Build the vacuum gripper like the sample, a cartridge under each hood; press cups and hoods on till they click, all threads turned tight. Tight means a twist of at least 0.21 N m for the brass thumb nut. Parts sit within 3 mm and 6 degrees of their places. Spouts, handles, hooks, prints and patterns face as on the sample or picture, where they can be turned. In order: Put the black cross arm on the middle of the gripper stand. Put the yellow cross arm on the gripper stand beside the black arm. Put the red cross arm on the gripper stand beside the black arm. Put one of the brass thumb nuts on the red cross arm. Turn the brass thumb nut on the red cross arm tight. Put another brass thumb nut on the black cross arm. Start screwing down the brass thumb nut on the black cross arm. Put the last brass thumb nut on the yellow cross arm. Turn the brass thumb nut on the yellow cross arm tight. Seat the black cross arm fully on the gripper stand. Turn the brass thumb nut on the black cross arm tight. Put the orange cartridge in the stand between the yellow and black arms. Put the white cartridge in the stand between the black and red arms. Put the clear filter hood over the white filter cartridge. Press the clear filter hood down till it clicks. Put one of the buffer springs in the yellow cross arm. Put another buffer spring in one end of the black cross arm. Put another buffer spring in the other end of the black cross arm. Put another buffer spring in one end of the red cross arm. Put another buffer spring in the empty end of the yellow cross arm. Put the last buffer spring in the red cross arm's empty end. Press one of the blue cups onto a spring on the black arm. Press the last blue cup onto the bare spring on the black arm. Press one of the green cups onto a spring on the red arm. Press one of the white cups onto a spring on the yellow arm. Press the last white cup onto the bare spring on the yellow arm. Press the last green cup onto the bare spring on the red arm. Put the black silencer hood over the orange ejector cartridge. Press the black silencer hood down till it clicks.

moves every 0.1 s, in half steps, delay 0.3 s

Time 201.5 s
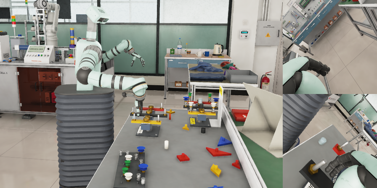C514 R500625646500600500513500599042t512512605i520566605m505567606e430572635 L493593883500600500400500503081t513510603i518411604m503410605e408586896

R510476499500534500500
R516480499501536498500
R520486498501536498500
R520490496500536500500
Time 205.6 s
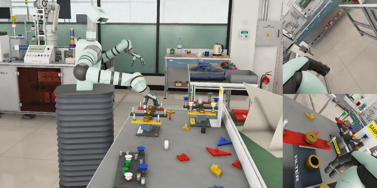C514 R517623649500600499584501554051t509502604i520565605m505565606e427567634 L493593882500600500400500503081t513510603i518411604m503410605e408586896

R522498489t499516499
R515498479t495513499
R507500473t493508499
R497498474t492502500
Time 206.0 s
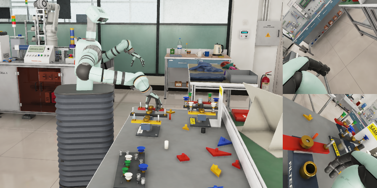C514 R521623651500600499585500553041t524511605i520565605m505565606e432568634 L493593883500600500400500503081t513510603i518411604m503410605e408586896

R487498477t491497501
R478500483t490492501
R474500491t490488502
R473500500t494483502
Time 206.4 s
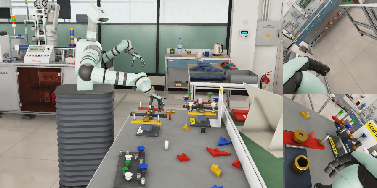C514 R522623646500600500585500553025t519527602i520565605m505565606e432568634 L494593883500600500400500503081t513510603i518411604m503410605e408586896

R471500508t497480503
R478502517t502478503
R484502523t508480503
R495502524t513487502e504494499
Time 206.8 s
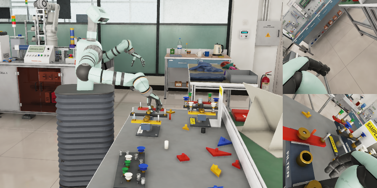C514 R519623645500600499584500554024t505528602i520565605m505565606e429568634 L494593883500600500400500503081t513510603i518411604m503410605e408586896

R507498523t514497501e512492499
R518496518t512504501
R524496510t511509501
R525496499t505513500
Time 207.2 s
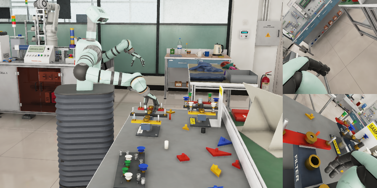C514 R517624649500600499584500554052t505500604i520565605m505565606e427566634 L493593882500600500400500503081t513510603i518411604m503410605e408586896

R522498489t501516500
R515498481t495518500
R510498476t491517500
R502498472t486516500
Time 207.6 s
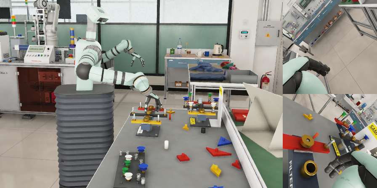C514 R521623650500600499585500553050t524502604i520565605m505565606e432567634 L493593883500600500400500503081t513510603i518411604m503410605e408586896

R494500473t481512500
R485500477t480501501
R475500484t485493501
R472500496t487487502
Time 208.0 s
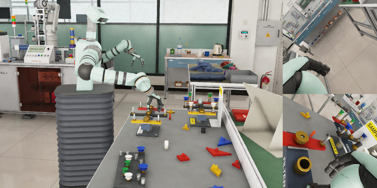C514 R522623647500600500585500553027t527525602i520565605m505565606e432568634 L493593883500600500400500503081t513510603i518411604m503410605e408586896

R472498504t491482503
R479498506t495479503
Rt500477504
Rt504477503
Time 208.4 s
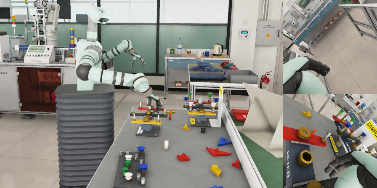C514 R519623645500600500585500553020t505532600i520565605m505565606e428567634 L494593882500600500400500503081t513510603i518411604m503410605e408586896

R494502502t507482503
Rt510489502
Rt510502502
R497500511t508509501
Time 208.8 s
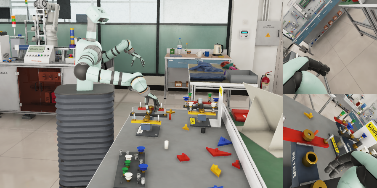C514 R517623646500600499584500554043t501509603i520565605m505565606e427567634 L493593883500600500400500503081t513510603i518411604m503410605e408586896

R498500521502500499500t505510500
R504498522t503510500
R513496521t504513500
R522496517t504516500
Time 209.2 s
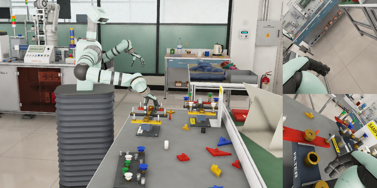C514 R516624647500600499584500554048t510505605i520565605m505565606e427567634 L493593882500600500400500503081t513510603i518411604m503410605e408586896

R526494511500500500500t504521499
R531484507t500524498
R532474501t498528498
R517474478t494522497
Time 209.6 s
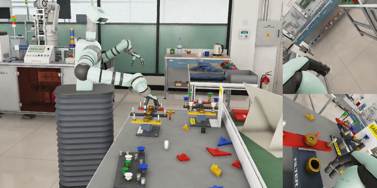C514 R518624650500600500584500553053t516499604i520565605m505565606e430567634 L493592882500600500400500503081t513510603i518411604m503410605e408586896

R496480457t494505500
R489498455t496493502
R492514465t497489502
R485518486t499491501
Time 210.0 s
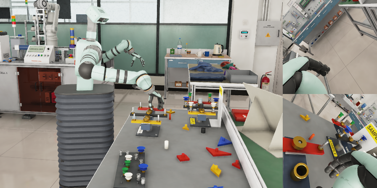C514 R523620648500600500584500554027t516525602i520565605m505565606e432566634 L494593883500600500400500503081t513510603i518411604m503410605e408586896

R476516505
R476508519
R479500527
R484498530
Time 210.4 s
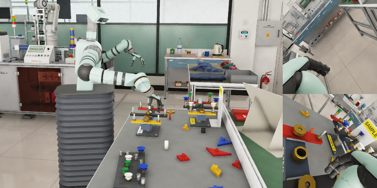C514 R520623642500600500584500554036t513516604i520565605m505565606e430569634 L493593882500600500400500503081t513510603i518411604m503410605e408586896

R491496532t508501501
R501494531t510504501
R510494528t512509501
R521494521t514515501e523494500
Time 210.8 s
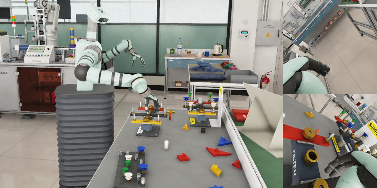C514 R517624646500600500584500554044t502509603i520565605m505565606e427567634 L494593882500600500400500503081t513510603i518411604m503410605e408586896

R527492513t512520500
R531482507t506524499
R529474500t502522498
R512476478t499512498
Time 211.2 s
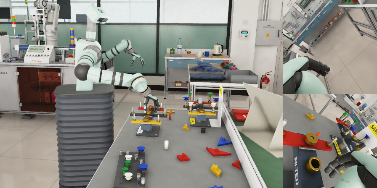C514 R518624650500600500584500554052t518500604i520565605m505565606e430566634 L493593882500600500400500503081t513510603i518411604m503410605e408586896

R492480459t493498501
R487498456t491492501
R492514465t492491501
R487518485
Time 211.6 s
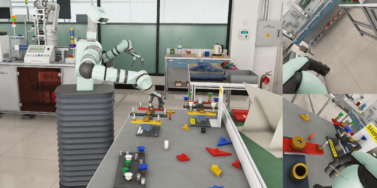C514 R523620648500600500584500554029t522524603i520565605m505565606e432565634 L494593883500600500400500503081t513510603i518411604m503410605e408586896

R479516506
R475508520
R477500528
R484496530
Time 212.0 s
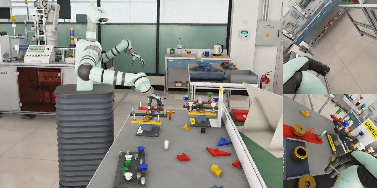C514 R520623642500600500584500554037t513515604i520565605m505565606e430568634 L493593883500600500400500503081t513510603i518411604m503410605e408586896

R492496529t507503501
R503494530t510506501
R514494527t511510501
R523494520t511515501
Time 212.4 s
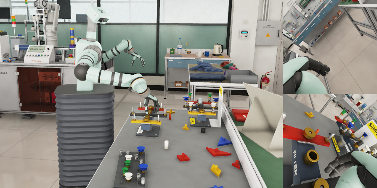C514 R516624646500600500584500554045t505508604i520565605m505565606e427567634 L493593882500600500400500503081t513510603i518411604m503410605e408586896

R527492513t508520500
R531484506t502522499
R528476496t495516498
R508474477t494504499
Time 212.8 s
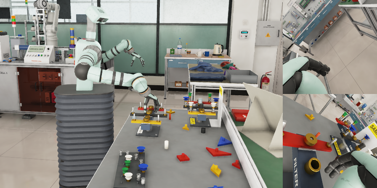C514 R519624651500600500584500554048t520504605i520565605m505565606e430567634 L493593883500600500400500503081t513510603i518411604m503410605e408586896

R488478460t494495500
R479492456t496492501
R477506463
R474514483
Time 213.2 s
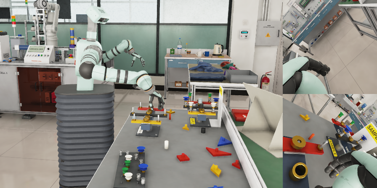C514 R523620648500600500584500554030t516522604i520565605m505565606e432565634 L494593883500600500400500503081t513510603i518411604m503410605e408586896

R469516501t499498500
R470512513
R478508517
R487502512
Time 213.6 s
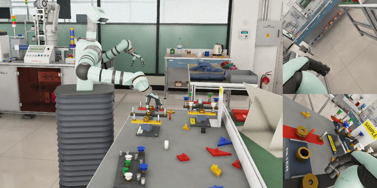C514 R517622642500600500584500554037t513515605i520565605m505565606e427567634 L493593883500600500400500503081t513510603i518411604m503410605e408586896

hold
hold
hold
Rt500505500i500495500m500495500
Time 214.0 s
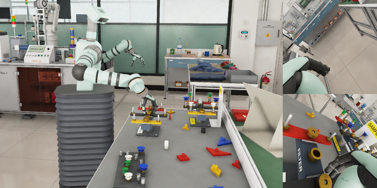C514 R514624644500600500584500554038t513514604i520565605m505565606e424568634 L493593883500600500400500503081t513510603i518411604m503410605e408586896

hold
Rt500505500i500495500m500495500
Rt500504500i500495500m500494500
Rt500504500i500495500m500494500
Rt500499500i500495500m500494500
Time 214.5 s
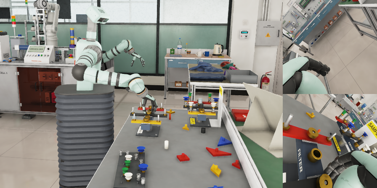C514 R514624644500600500584500554030t513518604i520560605m505560606e424568634 L493593883500600500400500503081t513510603i518411604m503410605e408586896

Rt500501500i500499500m500499500
Rt501513497i499494498m500494497
Rt502526492i499489496m500489495
Rt503533487i498485495m500485493
R498496501500512500500t502529489i498487495m500487494e493484498
R498496501500534500500t501522493i498489497m499489496
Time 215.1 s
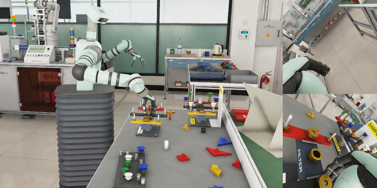C514 R514624644500600500584500554023t513520604i520556605m505556605e424568634 L493593883500600500400500503081t513510603i518411604m503410605e408586896

R498496501500548500500
R498496499500552500500t503524492m499487495
R498498501500552500500t506527490i498487496m500486494
R498498501500552500500t508529489i498486495m499484493e498478499
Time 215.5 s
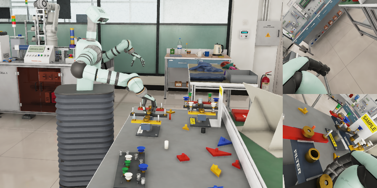C514 R514624644500600500594500534022t510521604i520555605m505556605e422562633 L493593883500600500400500503081t513510603i518411604m503410605e408586896

R498498499500552500500t511530488i497485495
R497498497500554500500t513530488i497486495m499483492
R499496496499542498500t516530488
R498496499499522498500
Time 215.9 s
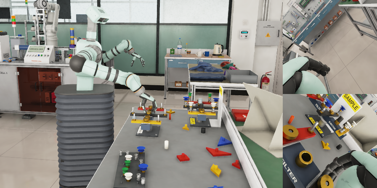C514 R514624645499600500600501496020t504523603i521553605m505556605e422557633 L493593883500600500400500503081t513510603i518411604m503410605e408586896

hold
Rt517530487i497484494m498485493
hold
R499496502500500500500t518530487
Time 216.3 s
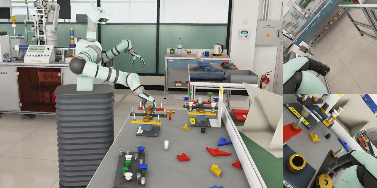C514 R514624644501600500597499477019t505523603i521555605m507555605e422559633 L493593882500600500400500503081t513510603i518411604m503410605e408586896

hold
Rt519530486i496483493
hold
Rt513519494i497490496m499491496
Rt502503500i499498500m500498500
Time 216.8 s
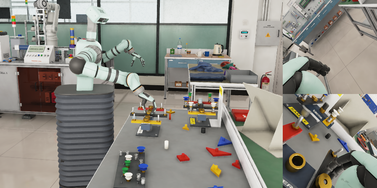C514 R514624643501600499597499478019t507523603i522555605m506554604e422559633 L493593882500600500400500503081t513510603i518411604m503410605e408586896

Rt499499500i500501500m500501500
Rt500499500i500501500m500502500
R497496503t501499500i500502500
Rt502498500i500503500m500502500
Rt504493500i499508500m500507500
Rt507491501m500510500
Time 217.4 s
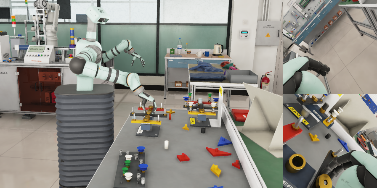C514 R514624644501600499597499477023t504521603i522556605m506556605e422559633 L493593883500600500400500503081t513510603i518411604m503410605e408586896

Rt506494501i498506500
Rt504498501m500503500
Ri499501500
Rt501501500
